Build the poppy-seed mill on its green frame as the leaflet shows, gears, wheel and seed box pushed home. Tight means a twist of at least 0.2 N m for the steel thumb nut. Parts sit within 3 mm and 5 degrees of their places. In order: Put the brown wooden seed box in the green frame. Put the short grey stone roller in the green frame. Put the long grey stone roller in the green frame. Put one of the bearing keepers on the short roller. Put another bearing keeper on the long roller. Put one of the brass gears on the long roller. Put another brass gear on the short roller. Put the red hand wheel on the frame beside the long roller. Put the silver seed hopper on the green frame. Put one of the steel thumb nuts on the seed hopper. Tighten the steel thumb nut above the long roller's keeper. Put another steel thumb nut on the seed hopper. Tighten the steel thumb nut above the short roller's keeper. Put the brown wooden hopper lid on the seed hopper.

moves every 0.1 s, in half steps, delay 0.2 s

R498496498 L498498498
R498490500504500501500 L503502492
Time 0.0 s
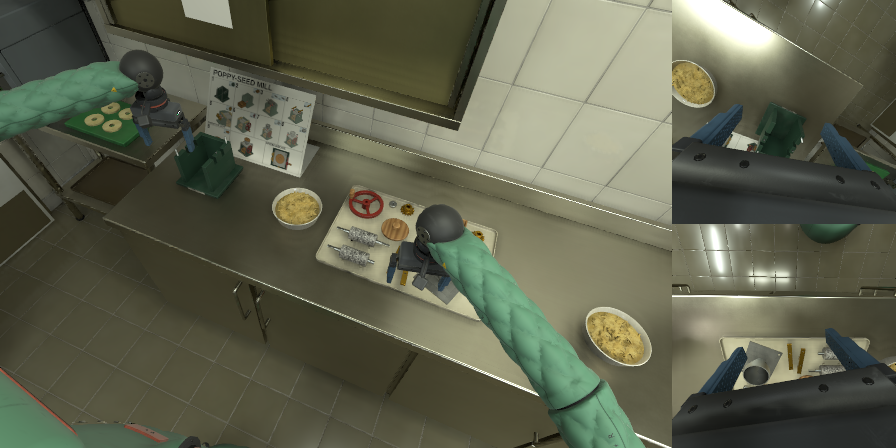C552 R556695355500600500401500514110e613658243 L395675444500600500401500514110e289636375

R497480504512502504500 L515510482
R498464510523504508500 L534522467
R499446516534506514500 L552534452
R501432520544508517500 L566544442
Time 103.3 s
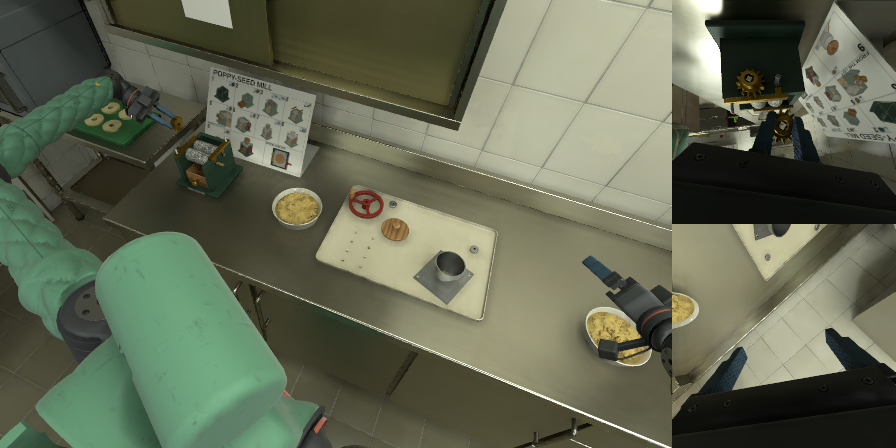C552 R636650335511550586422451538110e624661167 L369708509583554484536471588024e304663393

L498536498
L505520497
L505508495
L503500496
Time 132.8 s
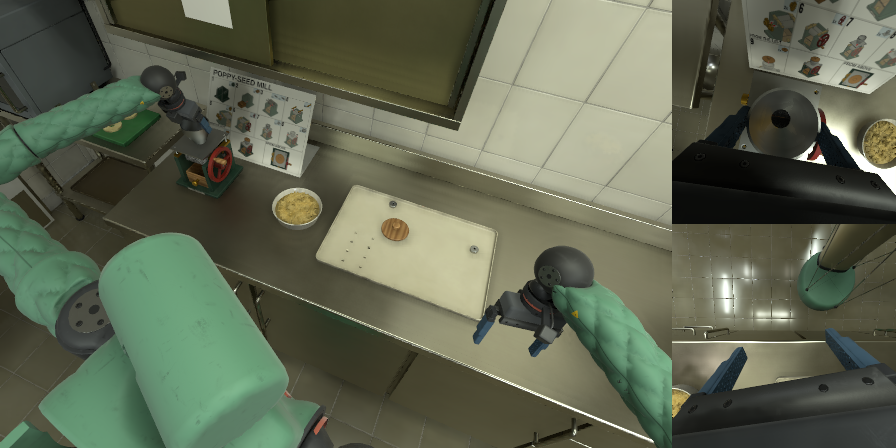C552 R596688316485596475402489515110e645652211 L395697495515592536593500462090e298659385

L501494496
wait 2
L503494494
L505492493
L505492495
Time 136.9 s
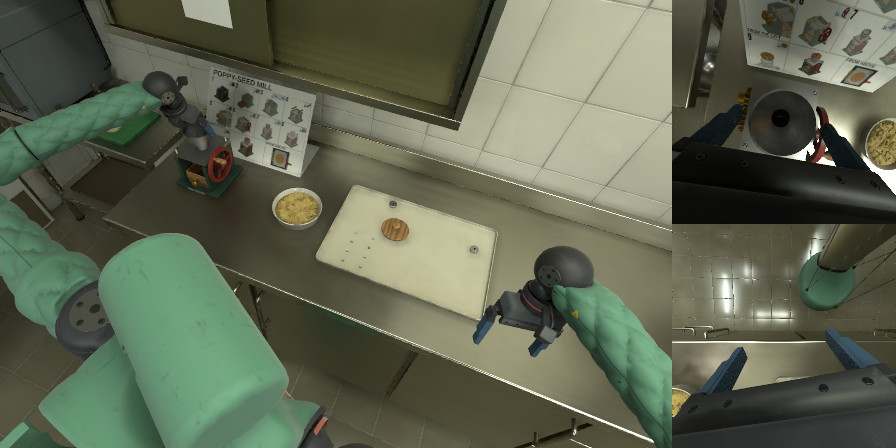C552 R596688316485596475402489515110e645652211 L395697494515592536593500462110e298659385

L559462471495500503500
L579488464493500503500
L598510457493500503460
L607526452493500503460
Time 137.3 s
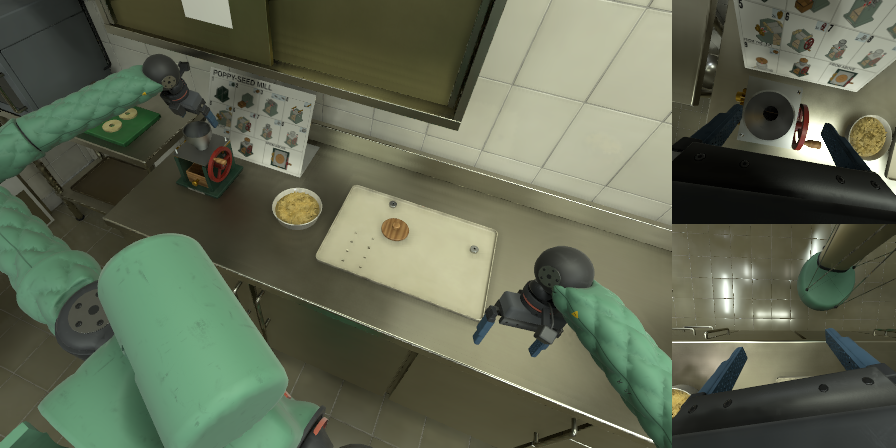C552 R596688316485596475402489515110e645652211 L404687490514593534593500462110e303658392

L611534451493502503460e557496564
L613536455491502503465e564494569
L614534458491500503500
L616536460493500503500
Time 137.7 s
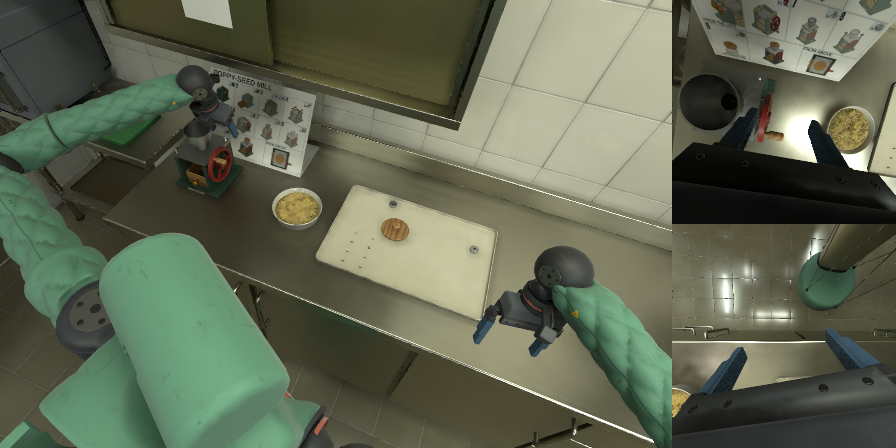C552 R596688316485596475402489515110e645652211 L427693480512595529592500462060e313657404

L616536462493500503500
L615538466491500503500e591504573
L617538468492500501500e602506573
L618536470494500501500e608506570
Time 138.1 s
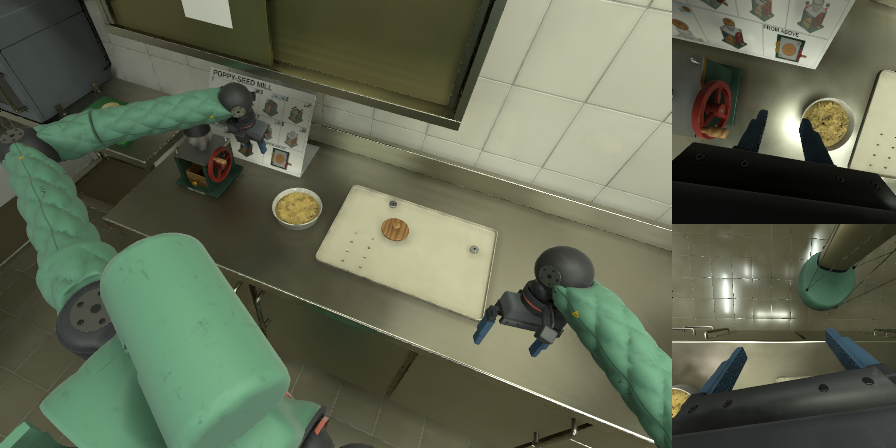C552 R597688316485596475402489515110e645652211 L452702472509597524592500462045e330658419

L616536472493500503500
L617536476491500503500
L619538479491500503500
L616538482493502503500e622514550
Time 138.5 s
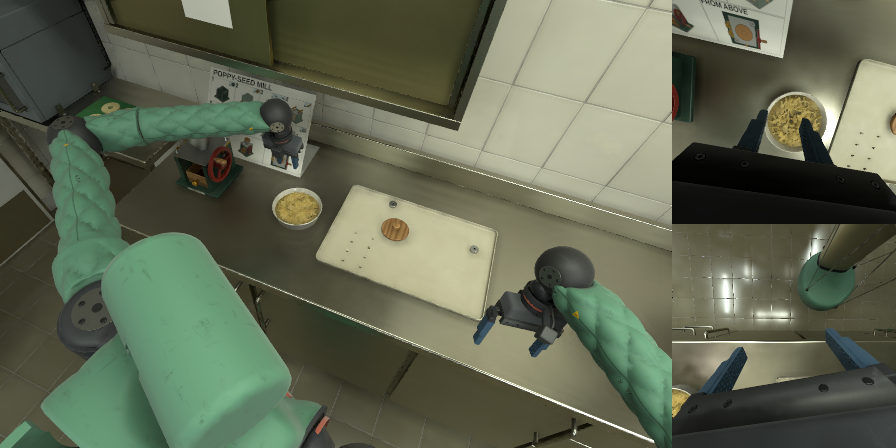C552 R597688316485596475402489515110e645652211 L474709467508598519593500462045e347659429

L616536484494502501500e625512544
Re502496512 L618536487494500501500
L619536491493500503500e637528532
L619532493493500503500e636530524
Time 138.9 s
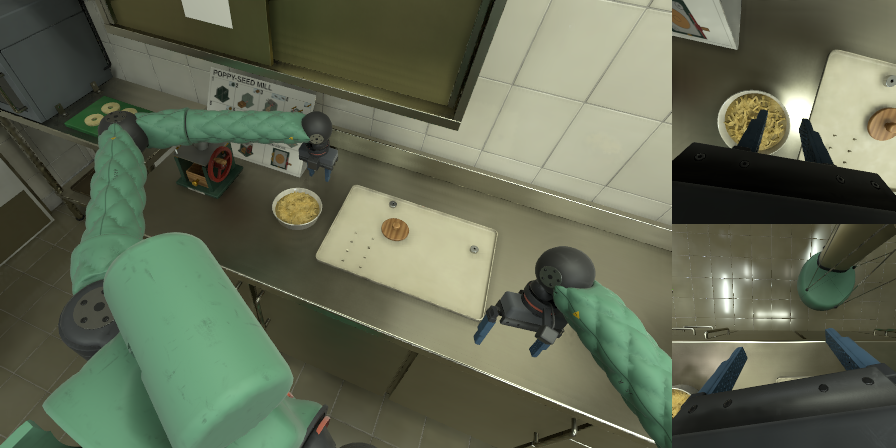C552 R597688316485596475402489515110e645653211 L503720463505599512592500462045e378663441

Re504506513 L618544495491500503500e639536518
L615536500494500501500e634526509
L617538501494500501500e635528504
L615534502494500501500
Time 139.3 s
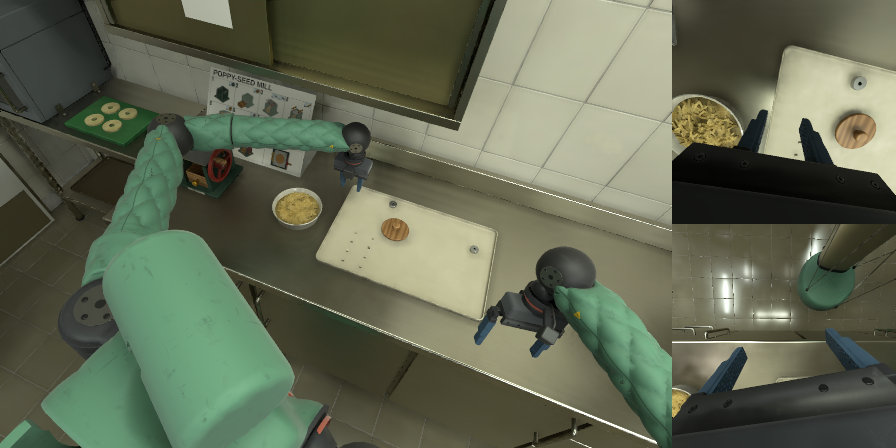C552 R597688316485596475402489515110e645652211 L526726462502600507592501462045e398666444

L603536504494500501500
L588528506496500501500
L564524506498500500500
L542520503498500500500
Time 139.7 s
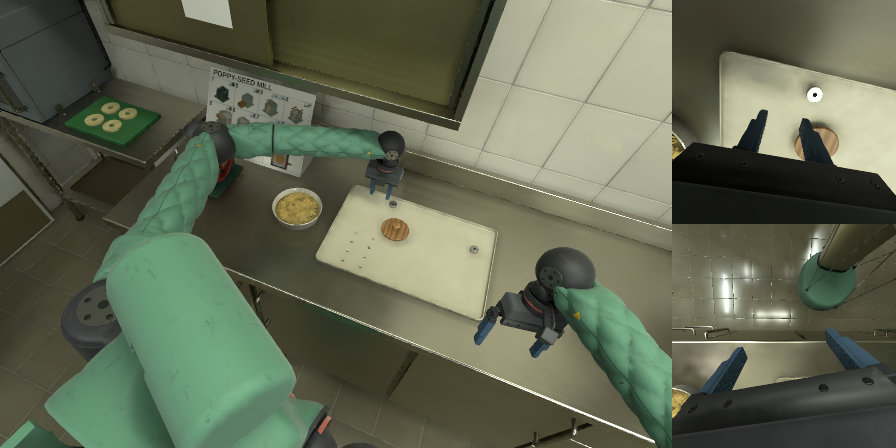C552 R597688316485596475402489515110e645652211 L553736462500600501592500462045e429672443

L522512504
L508506501
L500502500
hold
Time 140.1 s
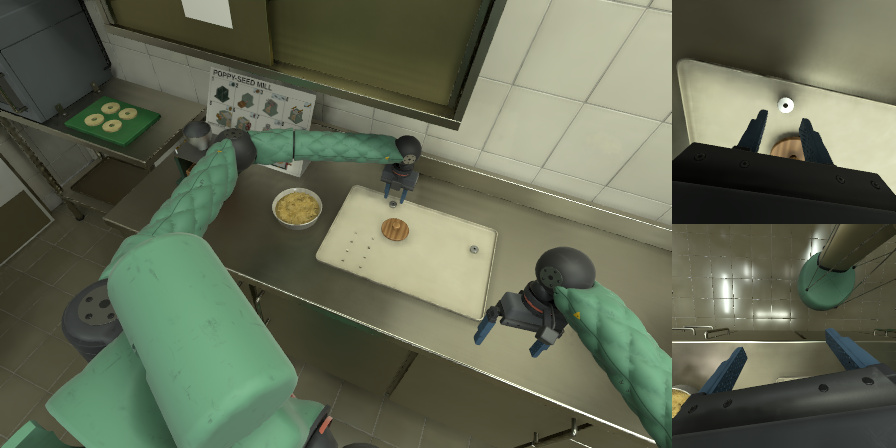C552 R597688316485596475402489515110e645652211 L562740463499600500592500462045e437674442

hold
hold
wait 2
L494498501
L491498503
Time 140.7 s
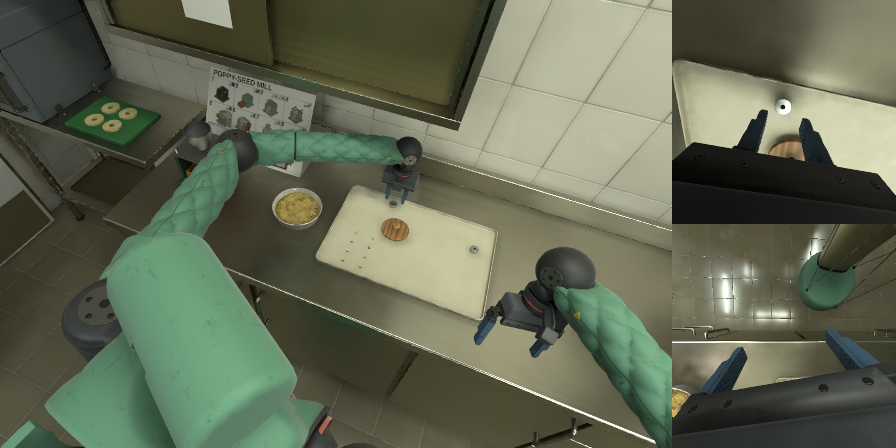C552 R597688316485596475402489515110e645652211 L562741463500600500592500462045e437674442

hold
hold
hold
L500508502
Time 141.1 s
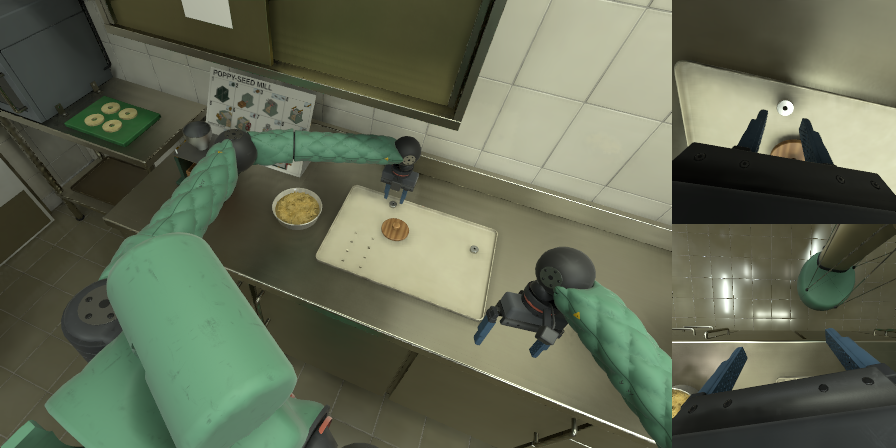C552 R597688316485596475402489515110e645652211 L561741463500600500592500462045e436674442

L499520504
L499532506
L501536506
L499530504
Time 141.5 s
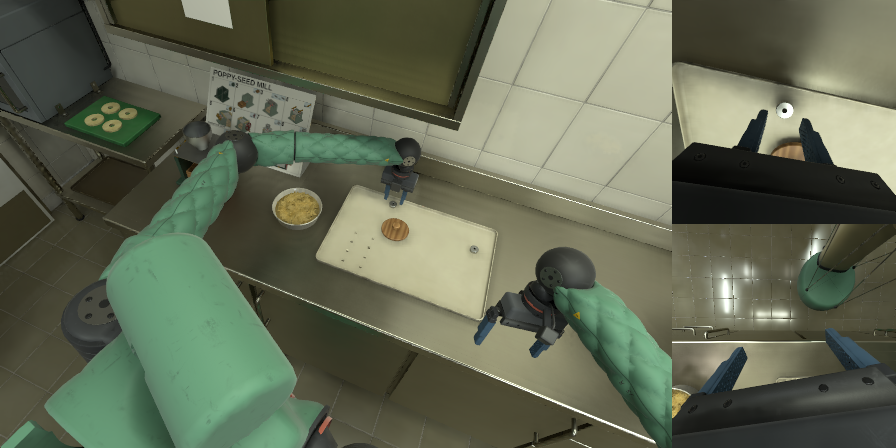C552 R597688316485596475402489515110e645652211 L562744464500600500592500462045e437676442

L498518502500500498460
L496508499500500498460
L496502497500500500460
L498500498500500500474
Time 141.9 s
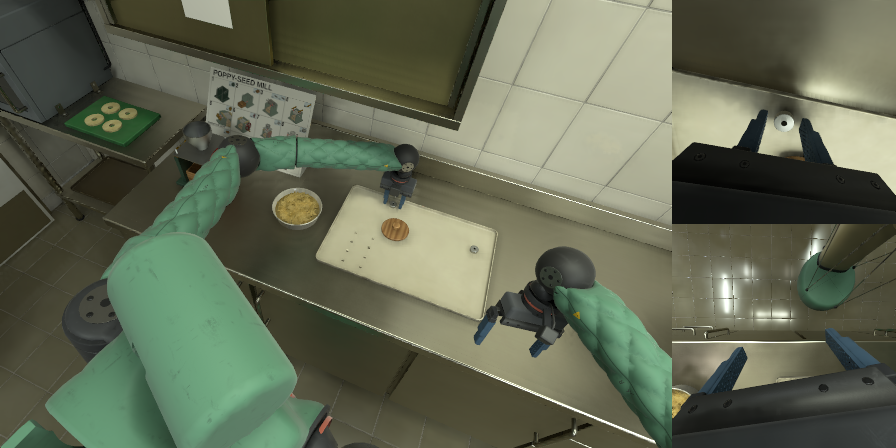C552 R597688316485596475402489515110e645652211 L562750465500600500592500462045e438679441

hold
hold
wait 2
L498490500
L496480499
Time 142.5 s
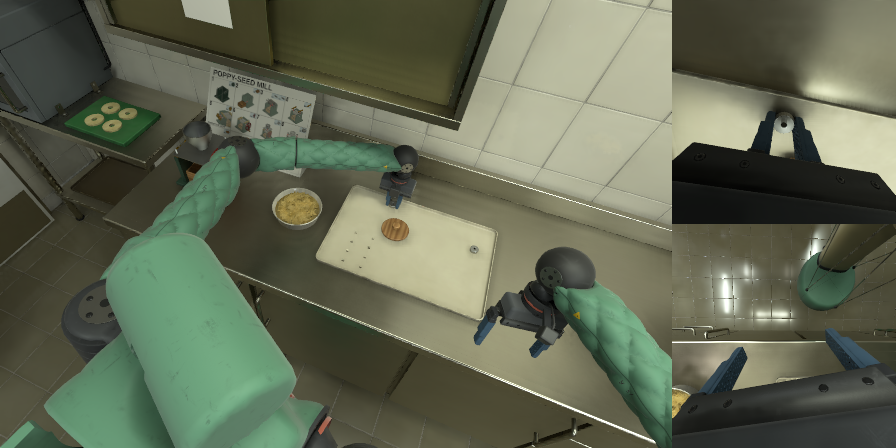C552 R597688316485596475402489515110e645652211 L562751465500600500592500462025e438679441

L485458495500496500500
L467442493500490500500
L437442488500480500500
L410452479500470500500
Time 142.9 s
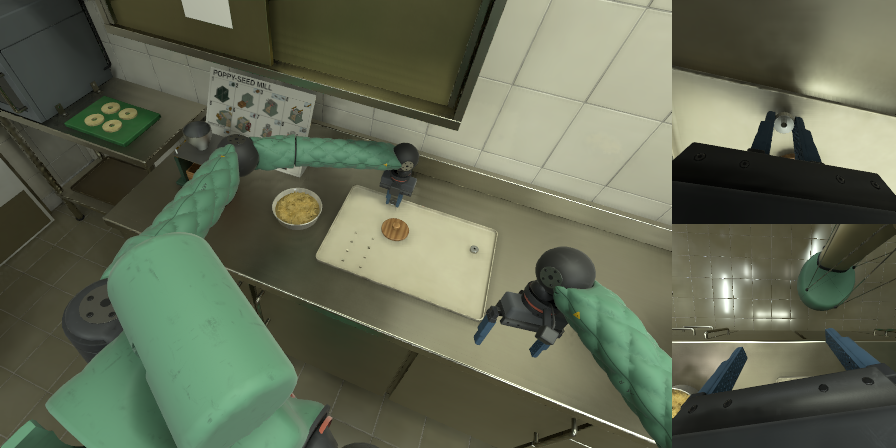C552 R597688316485596475402488515110e645652211 L560745464500600500593500464025e434676442

L384464475498462500500
L373470473498458500500e388488506
L368476475498456500500
L366474474498454502500
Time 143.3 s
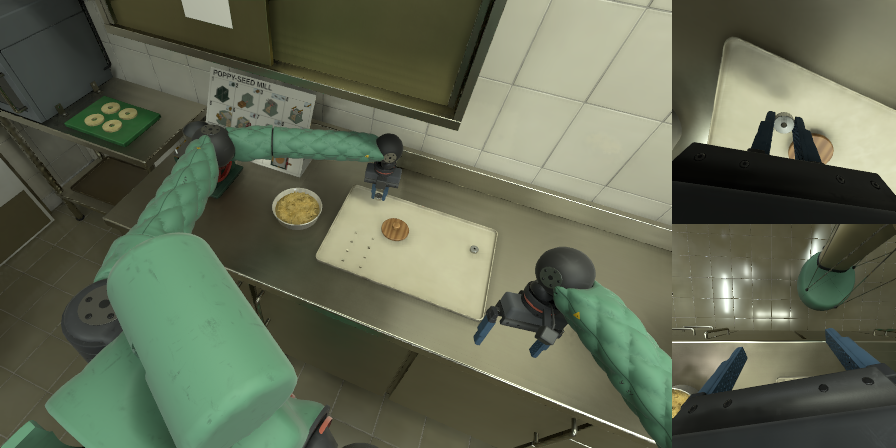C552 R597688316485596475402489515110e645653211 L541736460501600500599499486025e411672445

L369478473498454502500
L366478474498454502500
L366478476498454502500
L364476478498454502500e382490467
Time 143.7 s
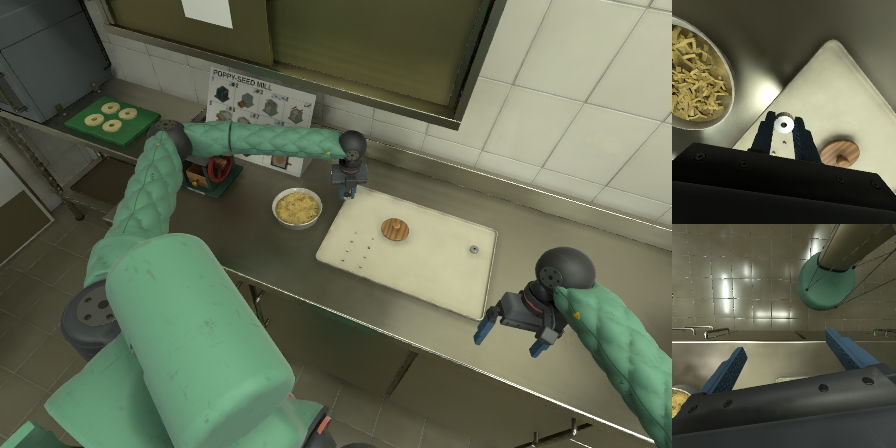C552 R597688316485596475402489515110e645653211 L513731455501600500598499520025e383670442

Re502494511 L365478480498454500500e387484461
L365478482500454500500
L363480482500454502500
L367474485498454502500
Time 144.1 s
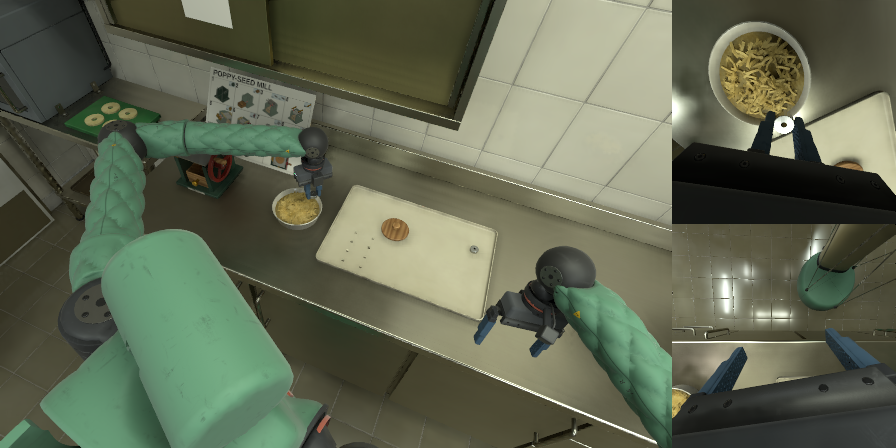C552 R597688316485596475402489515110e645652211 L485727451501600500586499551025e355667433

L364478486498452502500
L364478490498452500500
L364476492500454500500
L363476494500454500500e400482415
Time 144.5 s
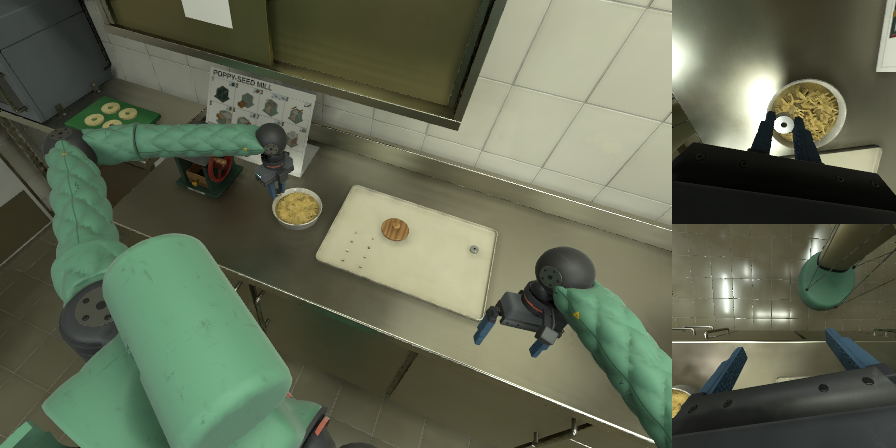C552 R597688316485596475402489515110e645652211 L460723448500600500567500574025e336665422

L367476497500454502500e412482415
L366476503498452502500
L365476509498452500500
L372476516500456500500
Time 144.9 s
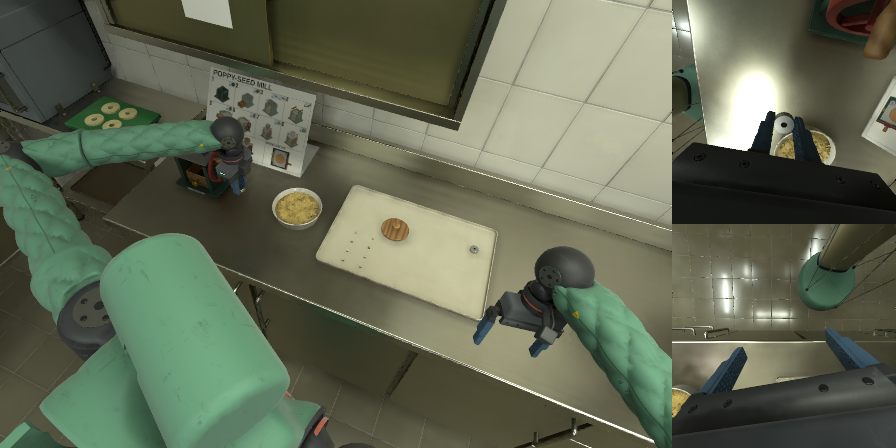C552 R596688316485596475402489515110e645652211 L427718448500600500533500594025e307661398

L374478526500456502500
L382478538500458502500
L392478555500460502500
L401480571502462500500
